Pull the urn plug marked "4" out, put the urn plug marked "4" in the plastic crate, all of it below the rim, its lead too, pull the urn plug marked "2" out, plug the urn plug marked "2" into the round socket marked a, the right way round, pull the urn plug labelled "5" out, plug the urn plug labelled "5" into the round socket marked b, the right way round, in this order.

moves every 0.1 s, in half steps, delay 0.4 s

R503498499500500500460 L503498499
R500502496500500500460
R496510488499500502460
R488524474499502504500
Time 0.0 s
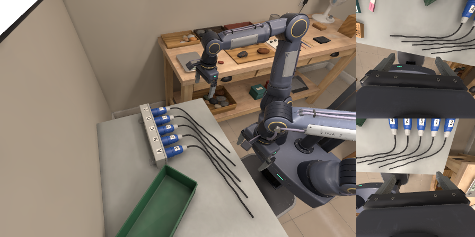C551 R534645410500600500455500589110e610575423 L570652326500600500455500589110e641575298

R479538460498504506466
R468552448498504506500
R465560440497504507500
R462564437497506509500
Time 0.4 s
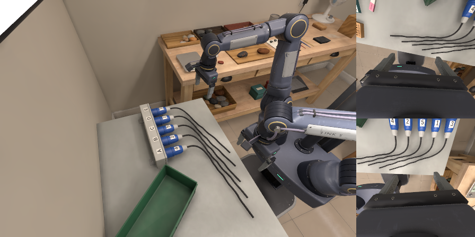C551 R532647408499600499455500590082e609575422 L570652326500600500455500589110e641575298

R461564434497506509500
R461566432497504509500
R461568432497504509500
R459566433495506509500
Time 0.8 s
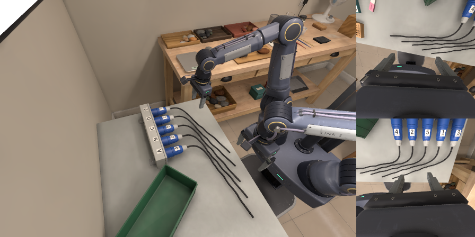C551 R525658398495600498458500591062e602575417 L570652326500600500455500589110e641575298

R459566433495506509500
R462568437497506509500
R466570442497504509500
R473570453497504507500
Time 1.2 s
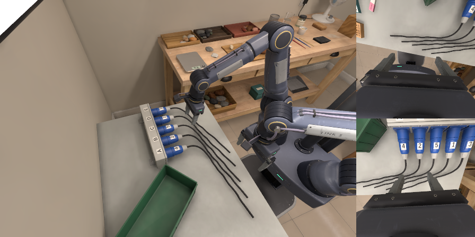C551 R516674382489599496462500593062e588578405 L570652326500600500455500589110e641575298

R479568464498504506500
R487552478498502506500
R494536487
R498520495
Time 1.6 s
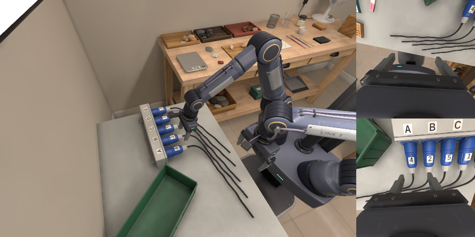C551 R508690370484598494465500594062e576584395 L570652326500600500455500589110e641575298

hold
hold
hold
R503498499
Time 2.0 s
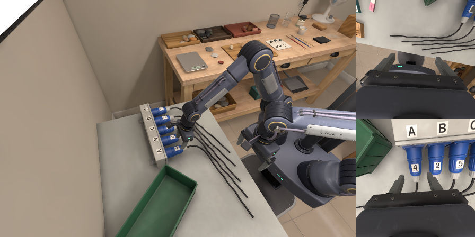C551 R506698367481598494466500594062e571587391 L570652326500600500455500589110e641575298

hold
R505496498
hold
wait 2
R498508499
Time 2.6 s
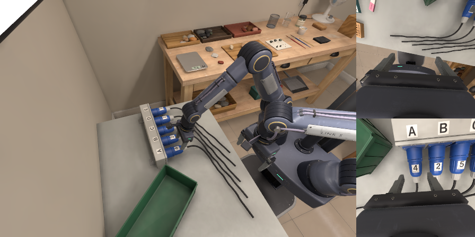C551 R506699367481598493466500594062e571588391 L570652326500600500455500589110e641575298

R493518497500502500500
R487534495
R483546494
R484554496
R490552498
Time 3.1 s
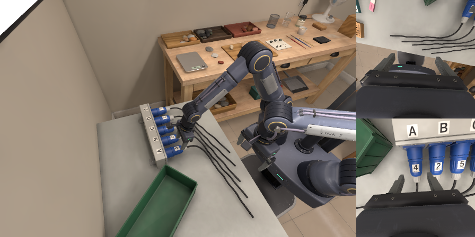C551 R505700366481598494466500594062e569589390 L570652326500600500455500589110e641575298

R498548499
R501544498
R503534499
R503520499
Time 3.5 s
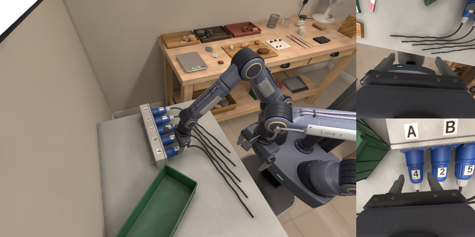C551 R502709365482598494467500594062e564594387 L570652326500600500455500589110e641575298

R502508501
hold
hold
R503498499500500500470
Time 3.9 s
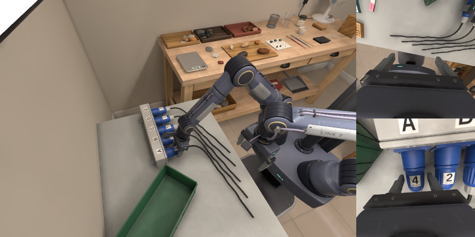C551 R502719365481598494467500594062e559600385 L570652326500600500455500589110e641575298

hold
hold
hold
hold
hold
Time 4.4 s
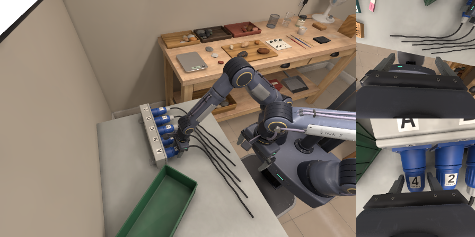C551 R502719365481598494467500594062e559600385 L570652326500600500455500589110e641575298

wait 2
R507486503
R515480506
R524502509
R531520509
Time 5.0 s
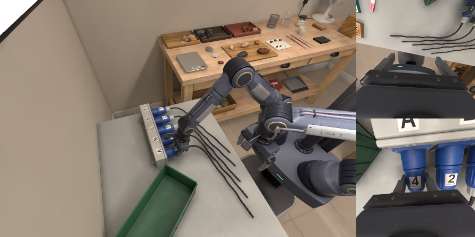C551 R502719365481598494467500594047e559600385 L570652326500600500455500589110e641575298

R525502507
R519482507
R521498508 L503500499
R526520510
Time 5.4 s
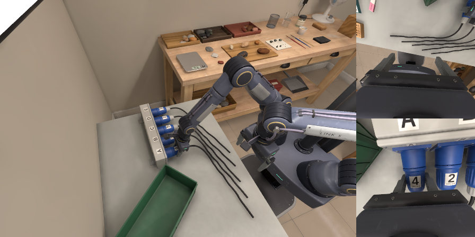C551 R502720365478597492467500594047e559599386 L570652325500600500455500589110e641574297

R521502508
R513480505
R519498507
R524520509
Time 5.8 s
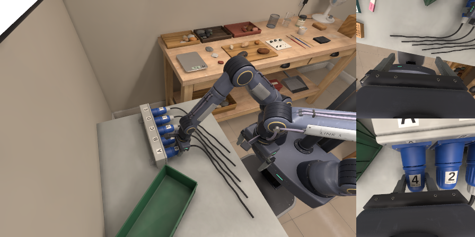C551 R503719366479598493467500594047e560599386 L570652326500600500455500589110e642575298

R519502507
R513482505 L502500501
R519498507
R524518509
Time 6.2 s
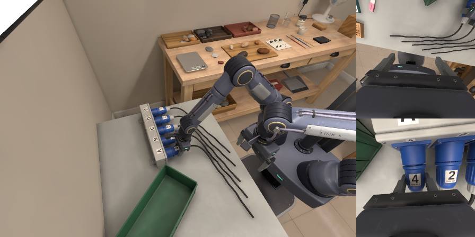C551 R503720366479597492467500594047e560599386 L570652326500600500455500589110e641575298

R519502507
R513482505
R519498507
R525520507
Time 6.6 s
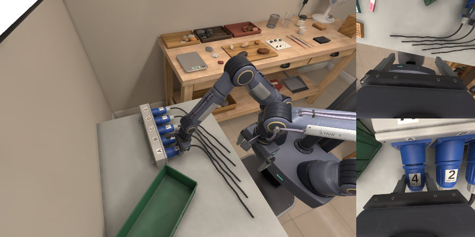C551 R503720366479597492467500594046e560599386 L570652326500600500455500589110e641575298

R519502507
R513482505
R519498507
R525520507
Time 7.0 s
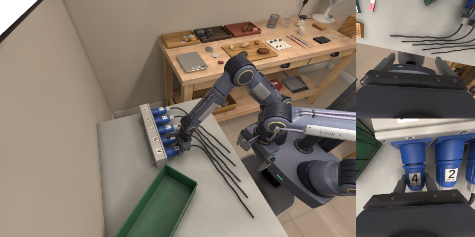C551 R504720366478597492467500594046e560599386 L570652326500600500455500589110e641575298

R519502507
R513480505
R519498507
R523520506
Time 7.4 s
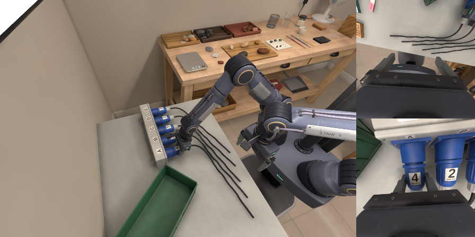C551 R504720366479597492467500594046e560599386 L570652326500600500455500589110e641575298

R517502506
R511482504
R519498507
R525520507
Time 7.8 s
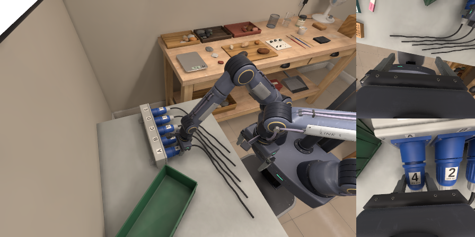C551 R504720366479597492467500594046e560598386 L570652326500600500455500589110e641575298

R519504507
R511480504
R519498507
R525520507
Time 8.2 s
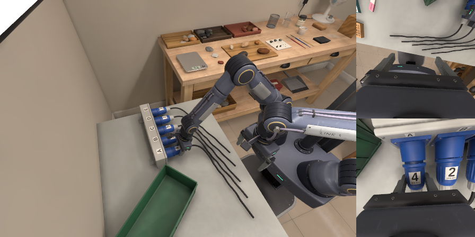C551 R505719366479598493467500594046e560598386 L570652326500600500455500589110e641575298

R517502506
R511480504
R519498507
R525520507
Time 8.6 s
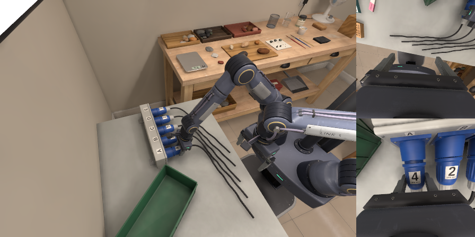C551 R505720367478597492467500594046e560598386 L570652326500600500455500589110e641575298

R517504506
R511482504
R519498507
R525520507
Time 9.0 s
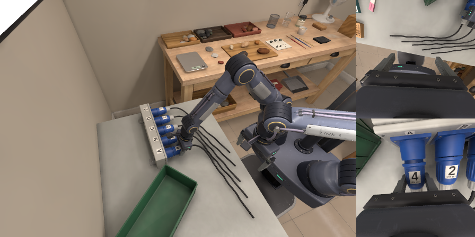C551 R505719367479598493467500594046e561598386 L570652326500600500455500589110e641575298

R519502507
R513480505
R519498507
R525520507
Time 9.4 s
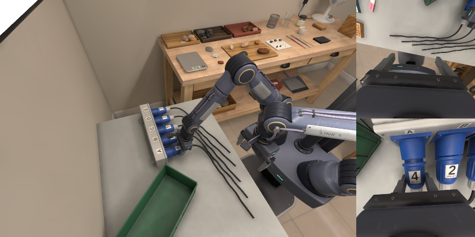C551 R506720367478597492467500594046e561598386 L570652326500600500455500589110e641575298

R517504506
R511482504
R519498507
R525520507
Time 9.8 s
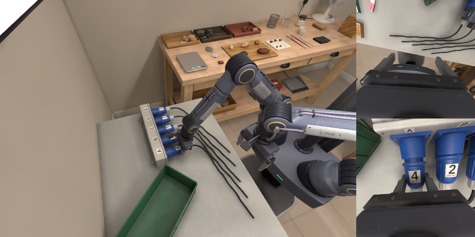C551 R506720367478597492467500594046e561598386 L570652326500600500455500589110e641575298

R517504506
R511480504
R519498507
R525520507
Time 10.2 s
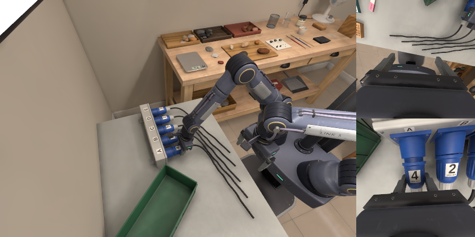C551 R506720367478597492467500594046e561598386 L570652326500600500455500589110e641575298

R517504506
R511478504
R513484505
R517502506
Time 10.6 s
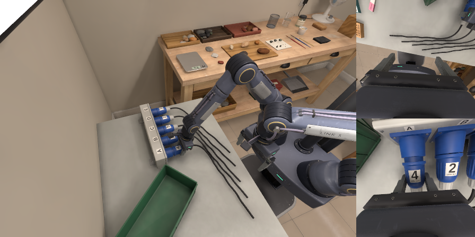C551 R507720367479597492467500594046e561597387 L570652326500600500455500589110e641575298

R517504506
R517504506
hold
hold
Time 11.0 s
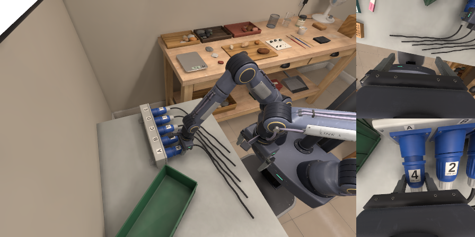C551 R507719367481598493467500594046e561597387 L570652326500600500455500589110e641575298

R517492506
R517486506
R525502507
R529516509
R525502507
R519484507
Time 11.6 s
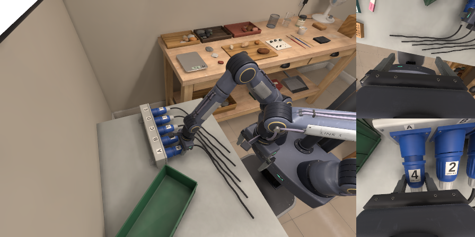C551 R507719367480598493467500594046e562597387 L570652326500600500455500589110e641575298

R522498508
R527516508
R521502508
R517484506
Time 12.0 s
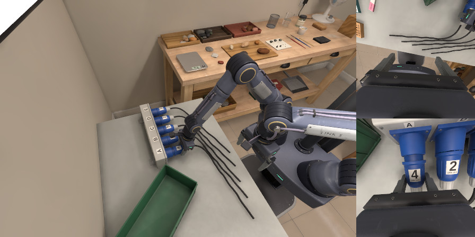C551 R507719367478597492467500594046e562597387 L570652326500600500455500589110e642575298

R521498508
R525516507
R519504507
R515484506
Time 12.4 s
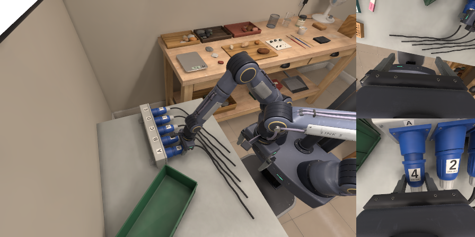C551 R508719368480598493467500594046e562596387 L570652326500600500455500589110e641575298

R519498507
R525516507
R519504507
R513484505
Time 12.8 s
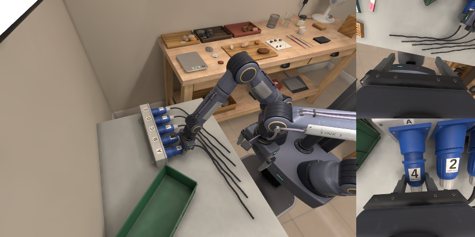C551 R508719368479597493467500594046e562597387 L570652326500600500455500589110e641575298

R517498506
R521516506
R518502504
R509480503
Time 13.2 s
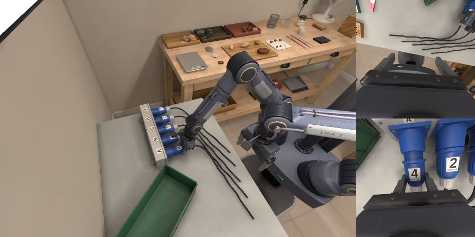C551 R509719368479597493467500594046e562596387 L570652326500600500455500589110e641575298

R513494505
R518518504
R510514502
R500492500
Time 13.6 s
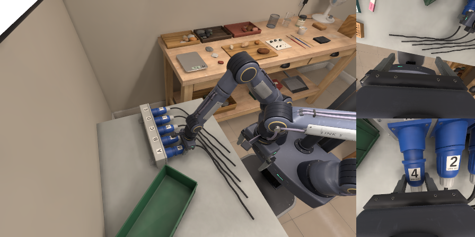C551 R510720368480598493467500594046e562596387 L570652326500600500455500589110e641575298

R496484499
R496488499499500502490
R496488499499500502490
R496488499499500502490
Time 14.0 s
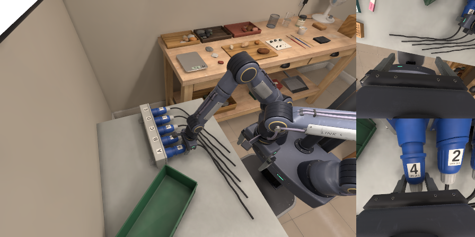C551 R512721369482598494467500594044e562596387 L570652326500600500455500589110e641575298

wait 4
R499494497
R501498498499500504518
R501500498
hold
hold
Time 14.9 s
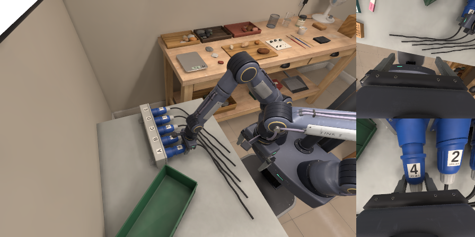C551 R512720369483598494467500594044e562596387 L570652326500600500455500589110e641575298

R503498499500500500500
hold
R496498499
R471496491
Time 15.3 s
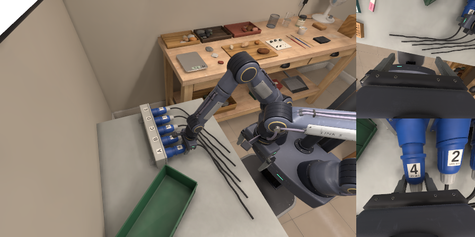C551 R512721369481598493467500594050e562596387 L570652326500600500455500589110e641575298

R451494484
R464496487
R489498494
hold
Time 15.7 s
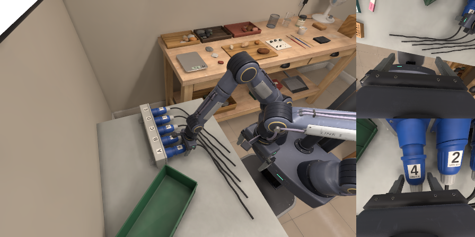C551 R509720368481598493467500594062e561597387 L570652326500600500455500589110e641575298

R502496501500500500470
hold
hold
hold
hold
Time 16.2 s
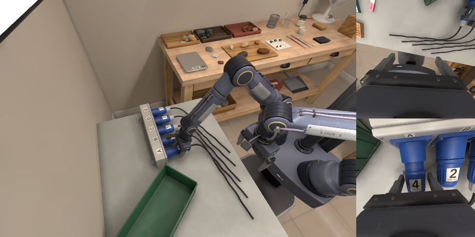C551 R504720366481598493467500594062e559599386 L570652326500600500455500589110e641575298

hold
hold
hold
hold
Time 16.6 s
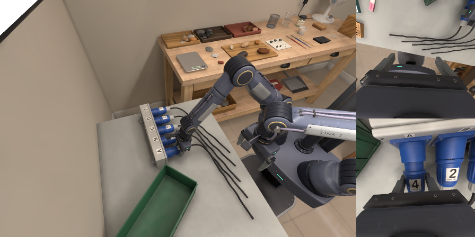C551 R504720366482598493467500594047e559599386 L570652326500600500455500589110e641575298

hold
R500498500
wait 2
R507490503
R515486506
R522502508
R526516510
R521500508501500498500
R506480502 L503500499
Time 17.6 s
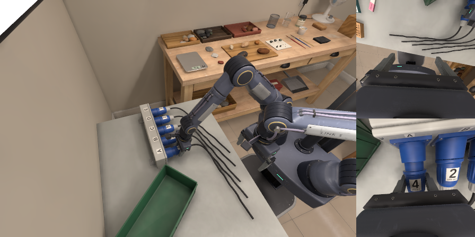C551 R504720366482598493467500594047e560599386 L570652326500600500455500589110e641575298

R500492500
R506516502
R506502502 L503498499
R498478499
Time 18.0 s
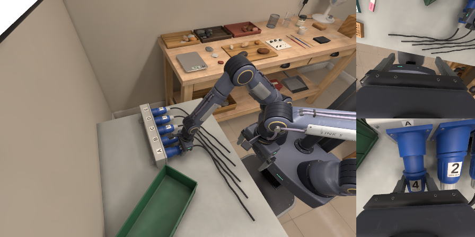C551 R507721368482598493467500594047e560598387 L571652326500600500455500589110e641575298

R499490497
R508516501
R510514502
R504494501 L502500501
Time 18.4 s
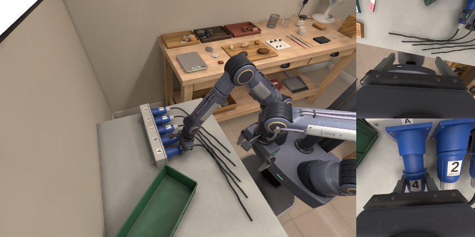C551 R508721368481598493467500594047e560599387 L570652325500600500455500589110e641575298

R498486499
hold
hold
hold
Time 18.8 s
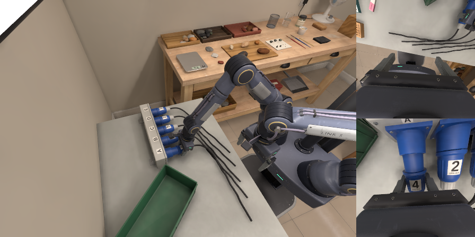C551 R508722368481598493467500594047e560599387 L570652326500600500455500589110e641575298

R506496500
R512498502
R519498505
R521498506
R518490503
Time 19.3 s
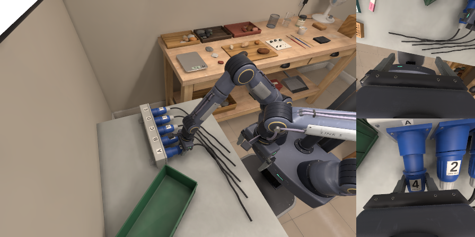C551 R508721368482598494467500594047e560598387 L570652326500600500455500589110e641575298

R513482499
R512466496501498498500
R517450496501496498500
R522430491501494496500
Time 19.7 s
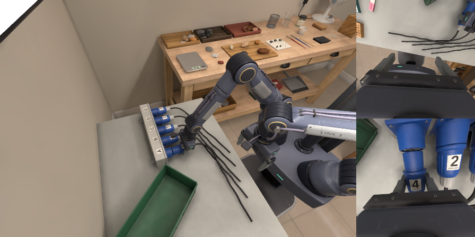C551 R511721369481598493467500594047e562596387 L570652326500600500455500589110e641575298

R526414486501494496500e555454508
R529404485501494496500
R527398484501494498500
R520394486499494502500
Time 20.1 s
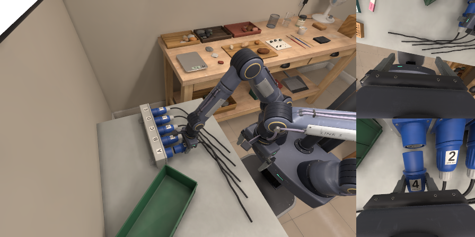C551 R514713368482598493465500594047e568590389 L570652326500600500455500589110e641575298

R513390483497494507500
R503392482495496513500
R492392482493496519500
R484390481489496524500
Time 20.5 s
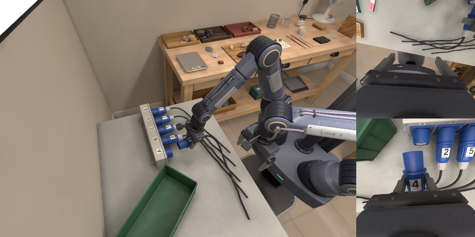C551 R519692365484598493461500592047e582580394 L570652326500600500455500589110e641575298

R477388481488498527500
R477388481486498527500
R475390480486498527500
R476386478487498529500
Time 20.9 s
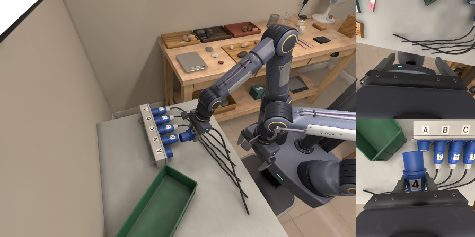C551 R519673362476596489458500591047e592576401 L570652326500600500455500589110e641575298

R476386478487498529500
R478388479486498527500
R477388481486498527500
R477386481485498529500
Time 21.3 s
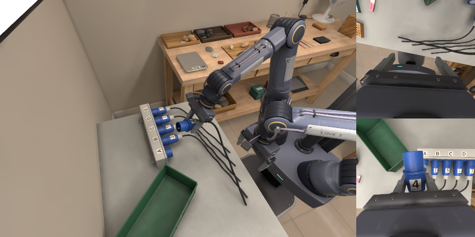C551 R513646357455587478457500590047e603574412 L570652326500600500455500589110e641575298

R477386481485498529500
R478388479487498529500
R478386479487498529500
R481386478486498527500
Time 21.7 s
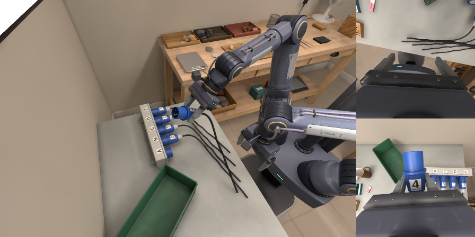C551 R507623353439574470455500589047e607574417 L570652326500600500455500589110e641575298

R481388476486500527500
R481394470486504525500
R482394463487506523500
R478404456490508522500
